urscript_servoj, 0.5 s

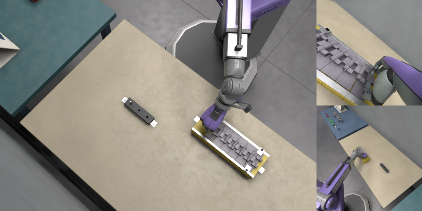R joints -59 78 68 -25 -49 49, 421 522 41, -3 4 -100, 93 38 -1, 1, tips 18 32 105, 18 62 105, 7 33 73, -8 28 66, -17 31 58. Torso joints 699. Base. Camera 801 751 1426, -16 -29 -95, -88 47 1
servoj([-1.0212, 1.3560, 0.068, -0.4395, -0.8484, 0.8564])
rq_move(253)
set_thumb([0.018, 0.032, 0.105])
set_index([0.018, 0.062, 0.105])
set_middle([0.007, 0.033, 0.073])
set_ring([-0.008, 0.028, 0.066])
set_little([-0.017, 0.031, 0.058])
set_torso([0.699])
set_base([0.000, 0.000, 0.0000])

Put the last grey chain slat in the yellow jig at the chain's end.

rq_move(229)
set_thumb([0.017, 0.027, 0.105])
set_index([0.017, 0.068, 0.106])
set_little([-0.016, 0.031, 0.059])
set_base([0.000, 0.000, -0.0001])
